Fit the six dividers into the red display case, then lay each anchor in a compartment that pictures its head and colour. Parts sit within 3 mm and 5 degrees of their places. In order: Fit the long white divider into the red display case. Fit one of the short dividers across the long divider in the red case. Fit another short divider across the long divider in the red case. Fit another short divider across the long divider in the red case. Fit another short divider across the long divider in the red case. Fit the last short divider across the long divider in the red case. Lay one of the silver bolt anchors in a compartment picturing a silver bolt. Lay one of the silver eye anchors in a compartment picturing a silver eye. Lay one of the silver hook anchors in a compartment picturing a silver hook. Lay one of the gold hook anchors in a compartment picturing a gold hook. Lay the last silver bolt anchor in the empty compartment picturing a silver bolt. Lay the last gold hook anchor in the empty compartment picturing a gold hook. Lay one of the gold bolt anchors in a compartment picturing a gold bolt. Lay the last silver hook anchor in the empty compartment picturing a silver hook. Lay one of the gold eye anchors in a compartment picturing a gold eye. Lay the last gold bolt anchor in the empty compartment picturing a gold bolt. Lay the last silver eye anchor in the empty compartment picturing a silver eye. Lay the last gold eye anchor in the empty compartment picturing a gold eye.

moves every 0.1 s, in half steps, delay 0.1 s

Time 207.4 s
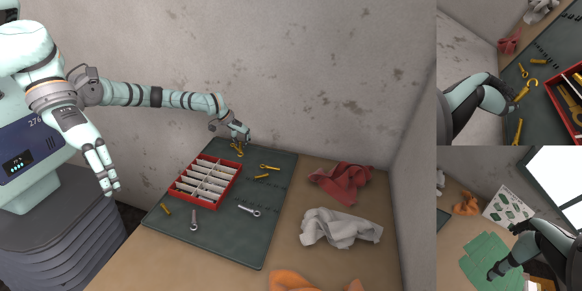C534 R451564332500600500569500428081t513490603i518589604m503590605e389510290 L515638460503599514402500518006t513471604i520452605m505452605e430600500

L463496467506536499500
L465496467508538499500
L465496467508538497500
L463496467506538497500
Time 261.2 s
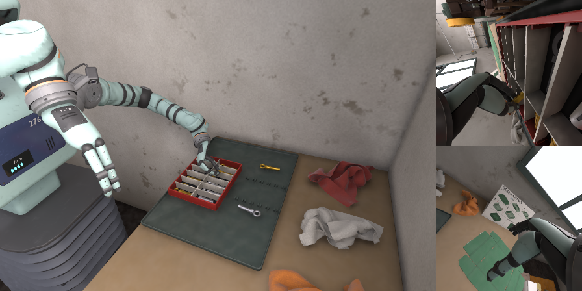C534 R451564332500600500569500428081t513490603i518589604m503590605e389510290 L493647431570562464543504590006t512471605i519453606m505453605e415604506

hold
hold
Lt501490497i500506498m500504498
Lt501500500i501500500m500501500
Lt500501500i500499500m500499500
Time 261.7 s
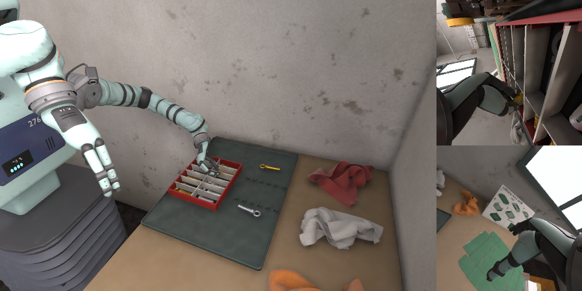C534 R451564332500600500569500428081t513490603i518589604m503590605e389510290 L493647431570562464543504590008t511473605i520453606m505452605e415604506

Lt500501500i499498500m500498500
Lt500501500i499498500m500497500
Lt500502500i499497500m500497500
Lt501506499i500491499m500493500
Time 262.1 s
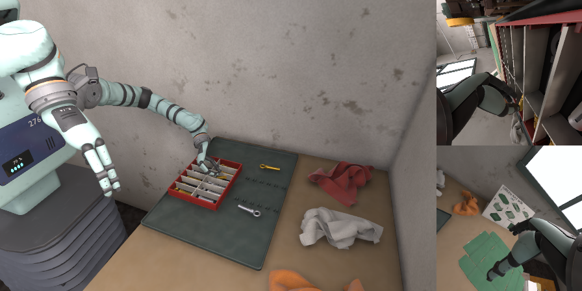C534 R451564332500600500569500428081t513490603i518589604m503590605e389510290 L493647431570562464543504590012t511474605i519450606m505450605e415604506

hold
Lt501503499i501495499
Lt500501500i501497500m501498500
hold
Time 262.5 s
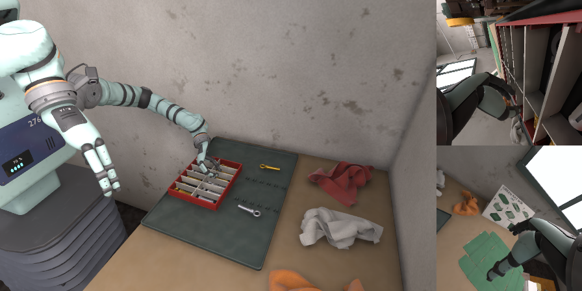C534 R451564332500600500569500428081t513490603i518589604m503590605e389510290 L493647431570562464543504590023t512479604i520443605m506443605e415604506

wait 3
L497492496502496500500e508486503
L501484492502488502500e513470508
L504482487503478506500
L506486485503472510500
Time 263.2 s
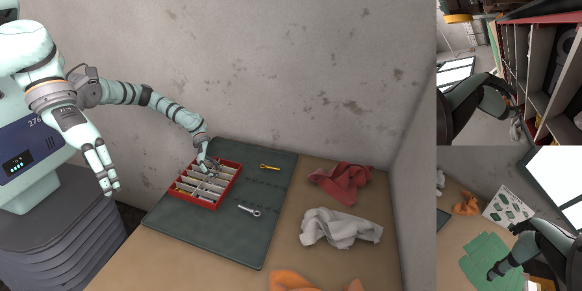C534 R451564332500600500569500428081t513490603i518589604m503590605e389510290 L494646430571563470537503593023t512479604i520442605m506443605e418598508

L504488485503470510500e543434504
L501486482503470510500i500501500e530464498
L502486475502464512500e500542486
L513490468500444516500
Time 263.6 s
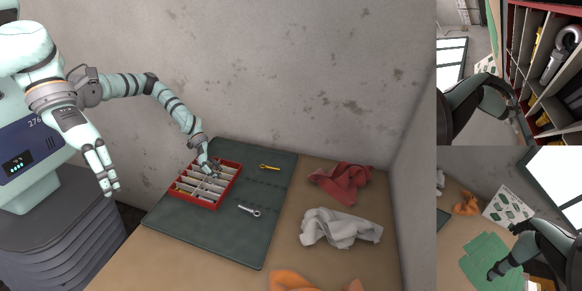C534 R451564332500600500569500428081t513490603i518589604m503590605e389510290 L495644427571569487515503599023t512479604i520443605m506443605e423594507

L523492466499424520500
L527490466497416521500
L525492464493414521500
L523494462489416522500e529586368
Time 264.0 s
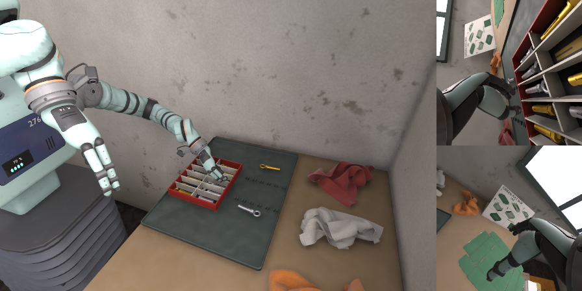C534 R451564332500600500569500428081t513490603i518589604m503590605e389510290 L500643421556580521461503592023t512479604i520443605m506443605e425621487

L523494462487418520500
L523494464484418516500
L523496466482418513500
L521496465479418511500
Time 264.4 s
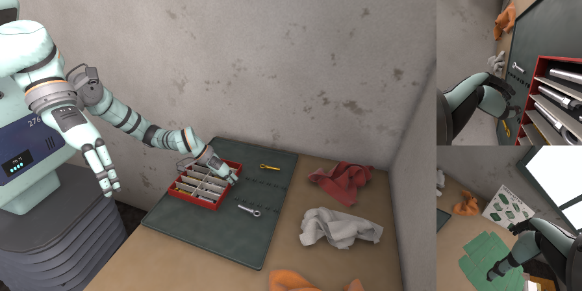C534 R451564332500600500569500428081t513490603i518589604m503590605e389510290 L505643414525590536414503551023t512479604i520443605m506443605e430632458

L521496467479418509500
L519498467479420505500e525484397
L517498467478420501500e533472424
L520498471477420495500e525470422
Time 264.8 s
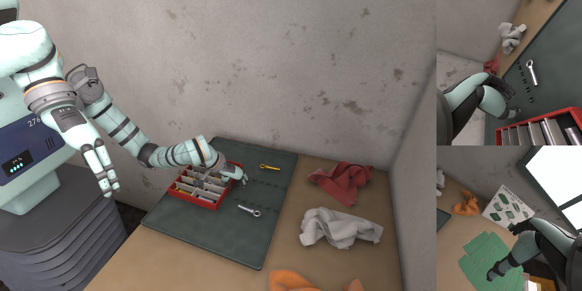C534 R451564332500600500569500428081t513490603i518589604m503590605e389510290 L510643406499596527400502491023t512479604i520443605m506443605e435630434

L520498471476420491500e516468415
L516498469478422489500e512464417
L514502472482426488500e512462428
L511514476486438488500e513466452
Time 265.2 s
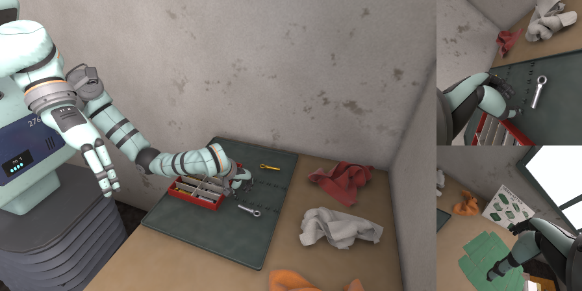C534 R451564332500600500569500428081t513490603i518589604m503590605e389510290 L514643399495600507423501436023t512479604i520443605m506443605e438622417

L507526481490454489500e513476478
L503530492495476493500e510488497
L500524498497492496500
L498512502498498500500
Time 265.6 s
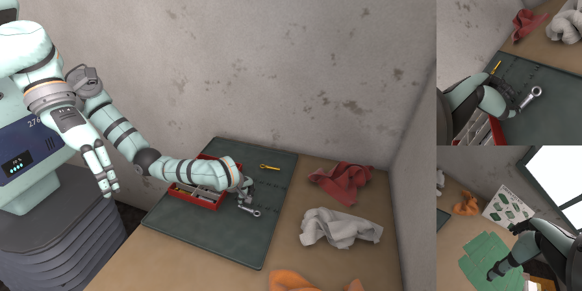C534 R451564332500600500569500428081t513490603i518589604m503590605e389510290 L516649396500600501445501417023t512479604i520443605m506443605e440620414

hold
L498498500500500500500
hold
hold
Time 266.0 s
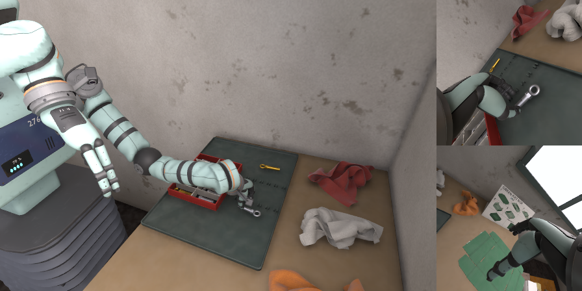C534 R451564332500600500569500428081t513490603i518589604m503590605e389510290 L516650396500600501445501416023t512479604i520443605m506443605e440620414

L498502500
L498508500498500500500
L498516500
L498520502
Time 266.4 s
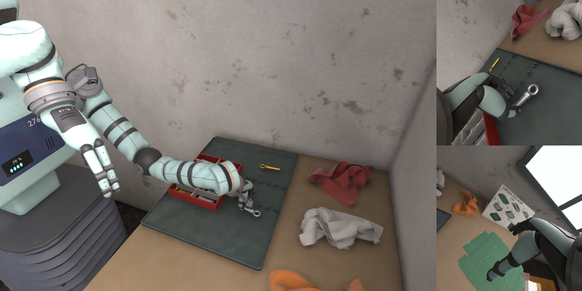C534 R451564332500600500569500428081t513490603i518589604m503590605e389510290 L516652395500600500445500416023t512479604i520443605m506443605e440620415

L498514502
L498510500
hold
Lt501500500
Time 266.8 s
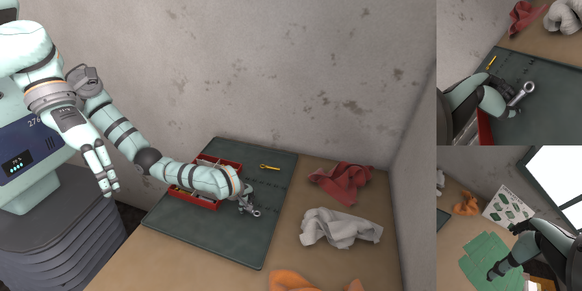C534 R451564332500600500569500428081t513490603i518589604m503590605e389510290 L517655395500600500445500416023t512479604i520443605m506443605e440620415

Li500499500
hold
Lt500498500i500502500m500502500
Lt500496500i500504500m500505500
hold
Lt500496500i500504500m500505500
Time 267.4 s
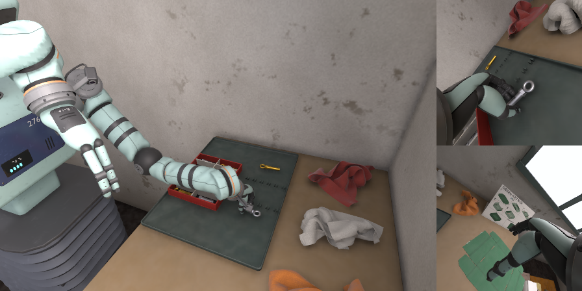C534 R451564332500600500569500428081t513490603i518589604m503590605e389510290 L516655395500600500445500416017t512476604i520446605m506447605e440620415

Lt500496500i500504500m500505500
Lt500496500i500504500m500505500
Lt500495500i500505500m500505500
Lt500495500i500505500m500505500
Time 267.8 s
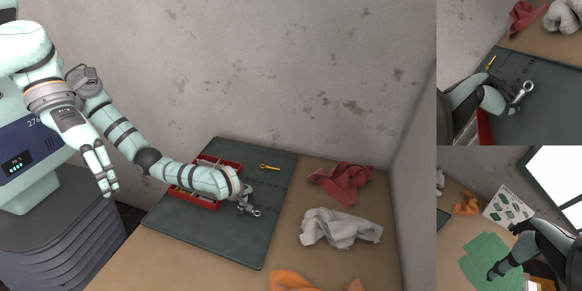C534 R451564332500600500569500428081t513490603i518589604m503590605e389510290 L516655395500600500445500416010t512474605i520450605m506452605e440620415

Lt500499500i500502500m500501500
Lt501491497i499503499m499503498
Lt502484494i499505497m499506496
Lt502479492i498508496m499509495
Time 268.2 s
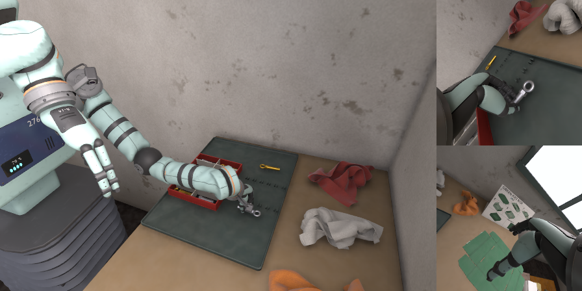C534 R451564332500600500569500428081t513490603i518589604m503590605e389510290 L516655395500600500445500416007t513472604i520452605m505453605e440620415

Lt502481493
Li498509497
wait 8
L497484505500504500500
L495466509502510502500
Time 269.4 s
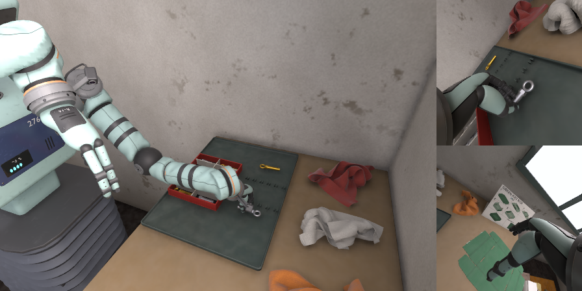C534 R451564332500600500569500428081t513490603i518589604m503590605e389510290 L516655395500600500445500416007t513472604i519452605m505453605e439621415

L490438512503518504500
L486420516503526506500
L485430520505532505500
L485452520507536505500e502512528
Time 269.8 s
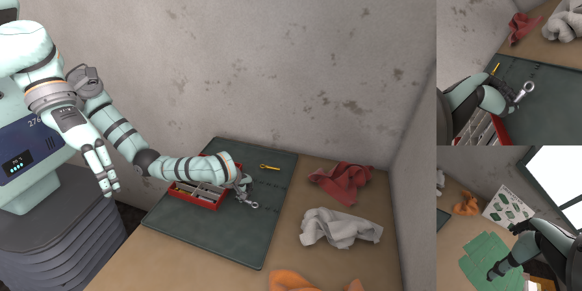C534 R451564332500600500569500428081t513490603i518589604m503590605e389510290 L514642398497600502432499426007t513472604i519452605m505453605e438623417

L485474520507536505500e501516536
L485490520507536505500e498518539
L483496521507536505500
L483496523507536505500t501482493
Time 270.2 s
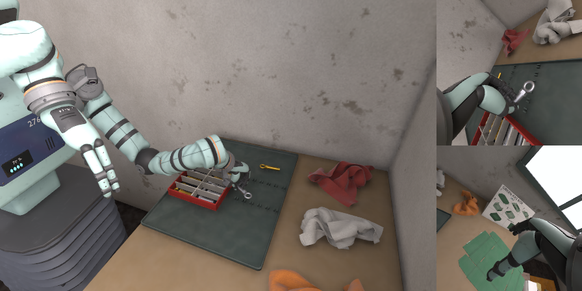C534 R451564332500600500569500428081t513490603i518589604m503590605e389510290 L511638403495600508415500448007t513472604i519452605m505453605e437627425

L483498521507536505500
L483498521507536505500
L483496521508536503500
L483496521508536503500e498508555
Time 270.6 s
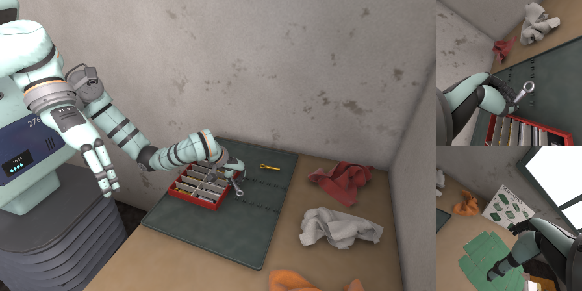C534 R451564332500600500569500428081t513490603i518589604m503590605e389510290 L508638408495599515404500474006t512472604i519452605m505453605e435631435

L483498521507536503500e498506557
L483498523506536501500
L483496521508536501500
L481496521508536501500
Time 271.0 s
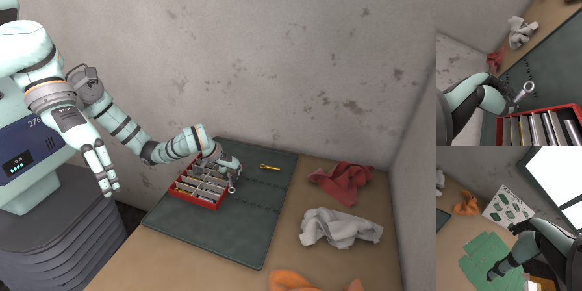C534 R451564332500600500569500428081t513490603i518589604m503590605e389510290 L504638412500598522400500501006t512472604i519452605m505453605e433632447

L481498521508536499500
L483498521508536499500
L483496521506536499500
L481496521506538499500
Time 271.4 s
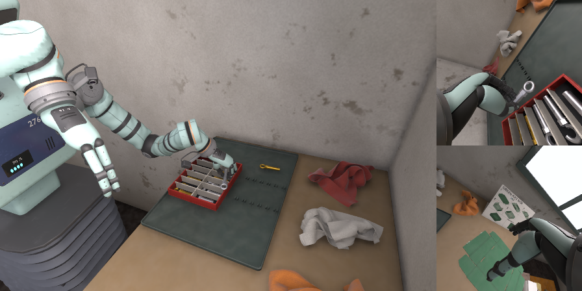C534 R451564332500600500569500428081t513490603i518589604m503590605e389510290 L501638417508596528404499529006t512472604i519452605m505453605e431632459

L481498521508538497500
L481498523508536497500
L481496523506536497500
L481496521506536497500
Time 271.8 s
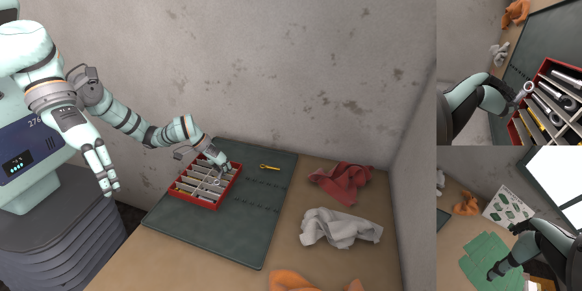C534 R451564332500600500569500428081t513490603i518589604m503590605e389510290 L497638422518594529416499555006t512472604i519452605m505453605e427629473

L481498521505536495500
L481498521505536495500
L481498523505536495500
L481496523505536493500
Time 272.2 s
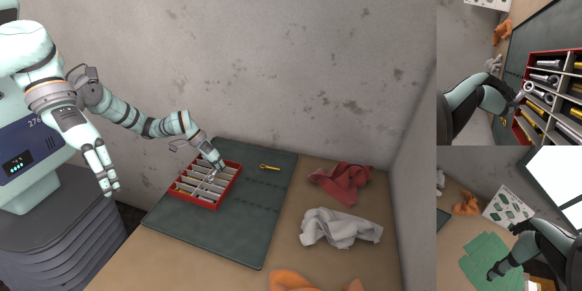C534 R451564332500600500569500428081t513490603i518589604m503590605e389510290 L494638426529592527435499576006t512472604i519452605m505453605e422625484

L481496523505536493500
L481498523503536493500
L481498521503536493500
L481498521503536493500
